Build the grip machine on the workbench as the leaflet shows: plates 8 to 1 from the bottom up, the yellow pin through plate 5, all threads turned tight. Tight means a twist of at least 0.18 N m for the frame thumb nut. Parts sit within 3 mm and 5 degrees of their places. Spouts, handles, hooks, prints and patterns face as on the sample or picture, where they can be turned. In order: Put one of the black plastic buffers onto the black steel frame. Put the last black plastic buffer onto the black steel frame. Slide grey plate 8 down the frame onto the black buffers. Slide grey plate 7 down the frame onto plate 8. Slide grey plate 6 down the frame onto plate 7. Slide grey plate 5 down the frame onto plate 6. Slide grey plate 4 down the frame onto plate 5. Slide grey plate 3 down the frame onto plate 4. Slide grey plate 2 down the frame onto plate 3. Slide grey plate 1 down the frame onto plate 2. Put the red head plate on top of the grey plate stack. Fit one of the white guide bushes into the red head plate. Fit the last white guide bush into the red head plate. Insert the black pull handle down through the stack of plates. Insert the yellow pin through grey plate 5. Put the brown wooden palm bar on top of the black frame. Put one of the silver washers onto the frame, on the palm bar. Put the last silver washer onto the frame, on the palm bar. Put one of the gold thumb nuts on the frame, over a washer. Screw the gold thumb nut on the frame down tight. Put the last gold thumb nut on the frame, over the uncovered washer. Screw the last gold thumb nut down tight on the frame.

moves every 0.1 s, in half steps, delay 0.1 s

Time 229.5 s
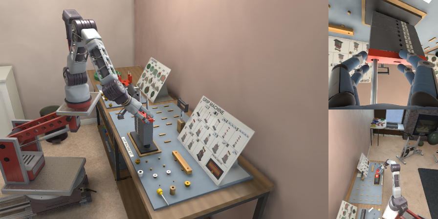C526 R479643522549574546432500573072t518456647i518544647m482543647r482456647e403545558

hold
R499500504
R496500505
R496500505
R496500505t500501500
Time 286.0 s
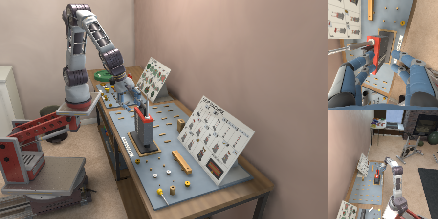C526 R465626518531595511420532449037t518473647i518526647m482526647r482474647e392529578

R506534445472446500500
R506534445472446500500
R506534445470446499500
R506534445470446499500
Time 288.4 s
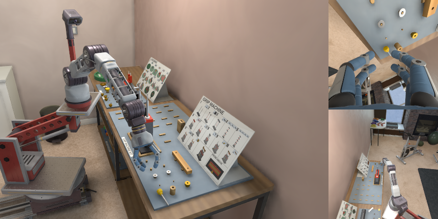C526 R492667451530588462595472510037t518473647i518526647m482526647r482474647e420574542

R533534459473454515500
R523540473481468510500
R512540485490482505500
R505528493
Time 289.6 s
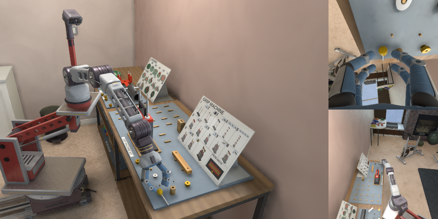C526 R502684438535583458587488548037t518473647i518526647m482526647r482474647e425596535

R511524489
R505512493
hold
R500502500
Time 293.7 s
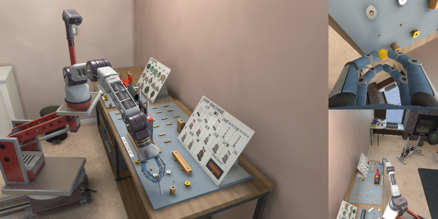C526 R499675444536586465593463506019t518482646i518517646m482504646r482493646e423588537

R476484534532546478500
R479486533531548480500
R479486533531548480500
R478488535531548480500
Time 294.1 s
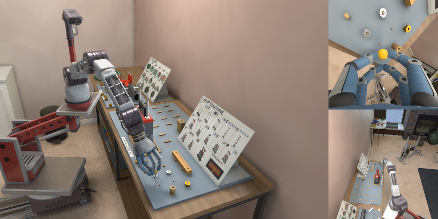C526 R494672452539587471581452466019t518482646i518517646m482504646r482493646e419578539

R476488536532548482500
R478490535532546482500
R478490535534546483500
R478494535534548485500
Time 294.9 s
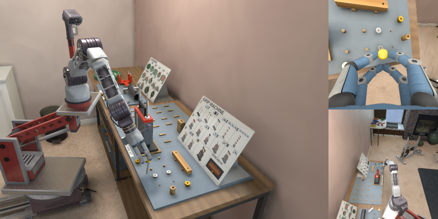C526 R485669467545588483523471407019t518482646i518517646m482504646r482493646e412564544

R478496536536546490500
R478496536538548491500
R478496536537548493500
R476498536536548495500
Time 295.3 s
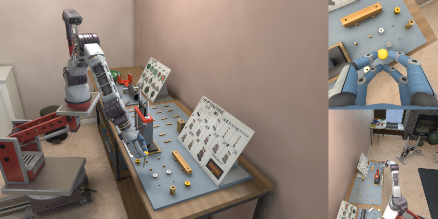C526 R480668475547588490488496401019t518482646i518517646m482504646r482493646e408559546

R478498536536548496500
R478498536535548498500
R478496536536548501500
R476496536538548502500
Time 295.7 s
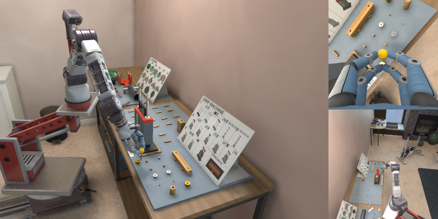C526 R475668483548588496455521413019t518482646i518517646m482504646r482493646e406555548

R478498536538546502500
R478498535537546504500
R478498536539546504500
R478498536539548504500
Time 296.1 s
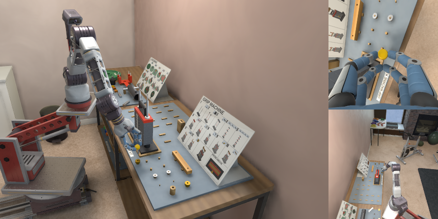C526 R471667490547588503432538438019t518482646i518517646m482504646r482493646e403552550

R478496536539548504500
R476498536539546504500
R476498534539546504500
R478498536539546504500
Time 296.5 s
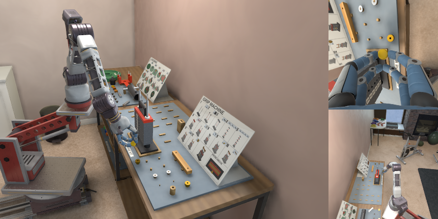C526 R466666498546588512415548477019t518482646i518517646m482504646r482493646e401549551

R478496536538546506500
R476498536539546504500
R476498536539546504500
R476498536537546504500
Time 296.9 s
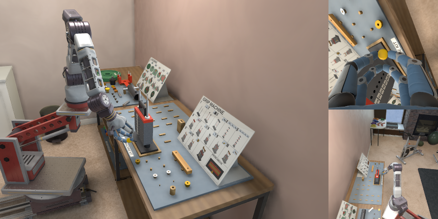C526 R461666506550584521414544525019t518482646i518517646m482504646r482493646e398547552

R478498536536546505500
R476498536539546504500
R478498536539546504500
R478498536539546504500
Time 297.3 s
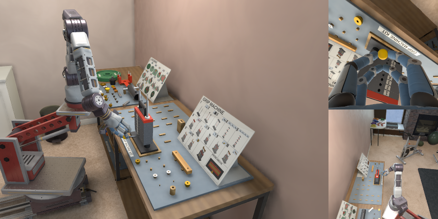C526 R457665513554580525426532559019t518482646i518517646m482504646r482493646e394544553

R478498536536546505500
R478498535535542505500
R497498531525530503500
R514500525516518502500
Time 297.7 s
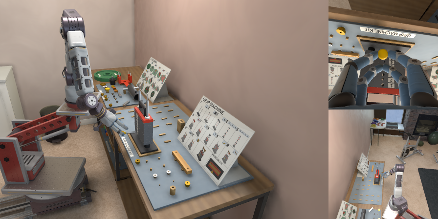C526 R452665522561574527453507588019t518482646i518517646m482504646r482493646e390542555

R516500515508508501500
hold
hold
hold
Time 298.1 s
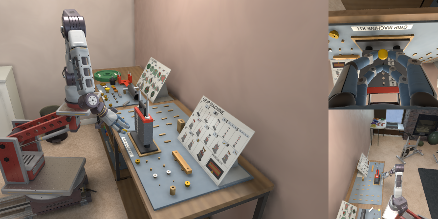C526 R454665525563573527461500592019t518482646i518517646m482504646r482493646e391541556

R500500500500500496500
R498500499502502490500
R498500499504502489500
R498500499504500489500
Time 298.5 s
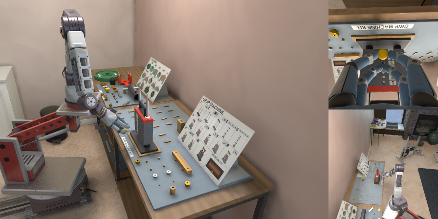C526 R454664525566570527461501592019t518482646i518517646m482504646r482493646e391542555

R500500500504500489500
R498500499504500489500
R498500499504502489500
R498498499504502489500
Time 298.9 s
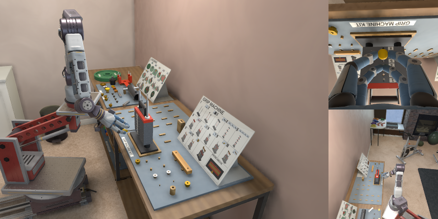C526 R454664525572563529462501592019t518482646i518517646m482504646r482493646e390544552

R500500500504500489500
R500500500506500490500
hold
hold
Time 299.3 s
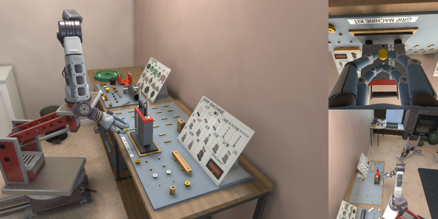C526 R454664525576557531462500593019t518482646i518517646m482504646r482493646e389546549

hold
R503500503500498500500
R507500505499496502500
R510500506
R511500504
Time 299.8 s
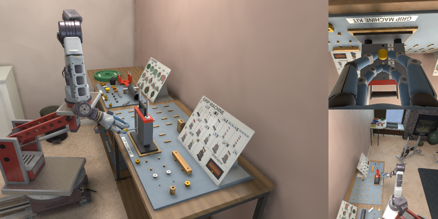C526 R454664525576557532461500592019t518482646i518517646m482504646r482493646e389547549

R509500504
R509500504
hold
hold
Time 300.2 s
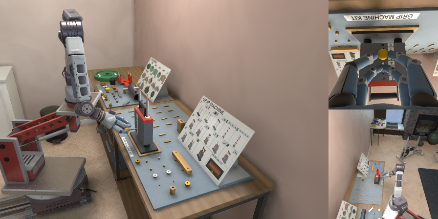C526 R456664526576557532461500592019t518482646i518517646m482504646r482493646e391546549

hold
R509500504
R519500507
R524500509
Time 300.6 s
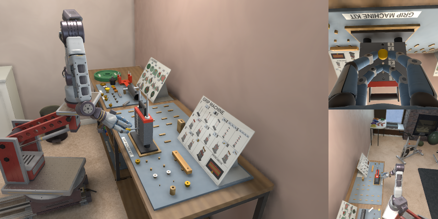C526 R457664526576557532461500592019t518482646i518517646m482504646r482493646e391546549

R524498509
R526500510
R525500512
R521500508
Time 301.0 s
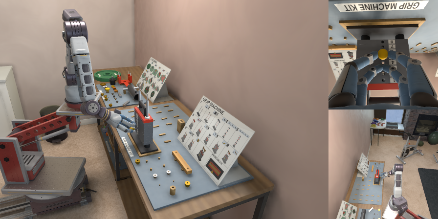C526 R462664529576557532461500592019t518482646i518517646m482504646r482493646e394547551

R515498506
R507500503
hold
hold
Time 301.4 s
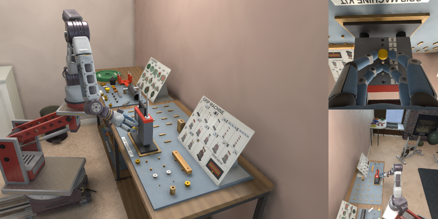C526 R466664530576557532461500592019t518482646i518517646m482504646r482493646e396547552

hold
R500500500503500493500
R500500500506500485500
R500502500507500481500
R500502500507500481500
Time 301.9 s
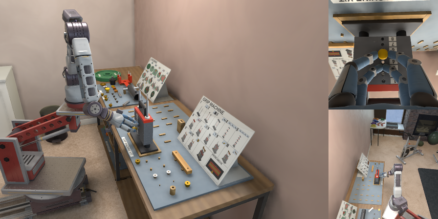C526 R466664530578553533461500592019t518482646i518517646m482504646r482493646e396548550

R500502500508500479500
R500500500508500479500
R502500501507500481500
R502502501507500481500
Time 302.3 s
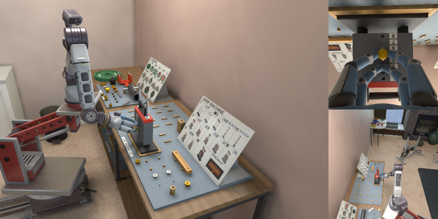C526 R466664530585539536461501592019t518482646i518517646m482504646r482493646e396554544

R502504501507500481500
R500502500507500481500
R500502500509500482500
R500502500509500482500
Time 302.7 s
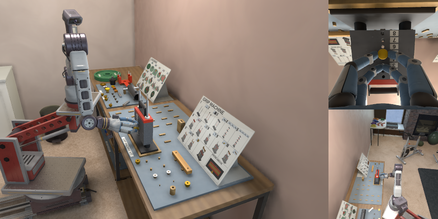C526 R467664530589526537461502592019t518482646i518517646m482504646r482493646e397560539

hold
hold
hold
hold
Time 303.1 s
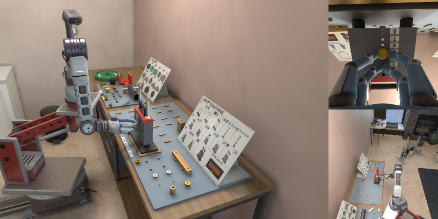C526 R467664530591517538461501592019t518482646i518517646m482504646r482493646e397564536

Rt500504499i500493498m500494497r500506498
Rt500502499i500498499m500498499r500502499
Rt500499500i500501500m500501500r500499500
hold
Rt500499500i500501500m500501500r500499500
Rt500499500i500501500r500499500
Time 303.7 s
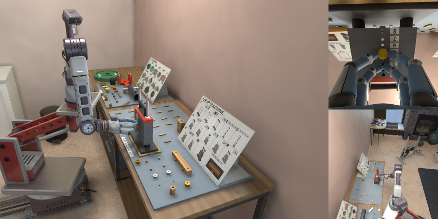C526 R467664530591518538461501592022t518481646i518519646m482506647r482491646e397564536

Rt500497500i500503500m500503500r500497500
Rt500493500i500506500m500508500r500491500
Rt500492500i500509500m500514500r500485500
Ri500506500m500516500
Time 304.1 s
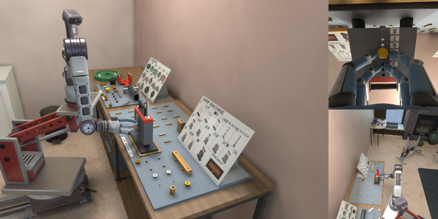C526 R467664530591517538461501592030t518476647i518522646m482510646r482486646e397564536

Rt500498500i500503500
Rt500501500i500499500
Rt500502500i500498500
Rm500502500
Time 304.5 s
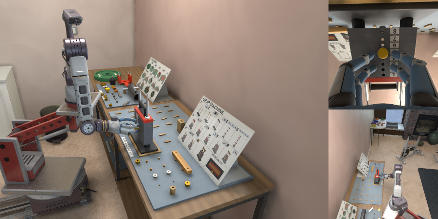C526 R467664530591517538461501592037t518474647i518526646m482524647r482476646e397564536

Rm500501500
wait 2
R483500494
R465496486
R450474481498498499500
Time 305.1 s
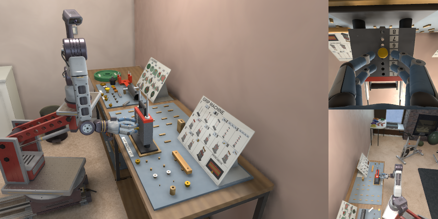C526 R464664529591517538461501592035t518474647i518525646m482525647r482475646e396564535

R447450488494496500500t500498500i500502500m500502500r500497500
R464432521481492504500i500503500m500503500
R489428558469486509500r500497500
R503430581460480510500
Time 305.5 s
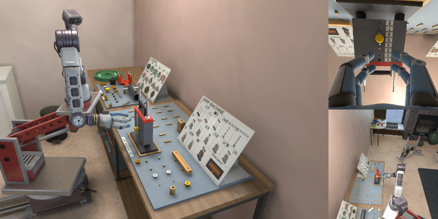C526 R456653531589523540458509590038t518473647i518527646m482527647r482473646e388555539

R506432586455478511500
R507434588455478511500
R507434588455480511500
R509436589457480511500
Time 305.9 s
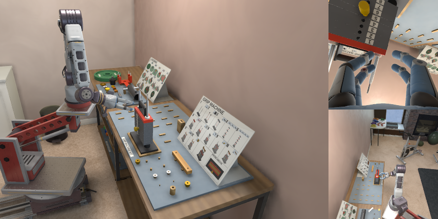C526 R457640549580543542444532576040t518472647i518528646m482528647r482472646e386535564

R511434588455478511500
R521436585455474513500
R532440585455472513500
R548444581456468513500
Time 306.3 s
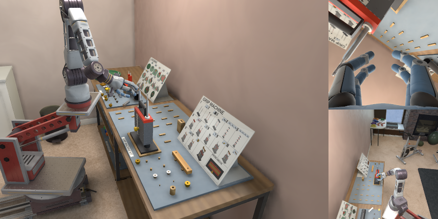C526 R460627567569562537429548552040t518472647i518528646m482528647r482472646e378521593

R562450573458464516500
R579460562459462517500
R590468551462460515500
R600478540468460518500
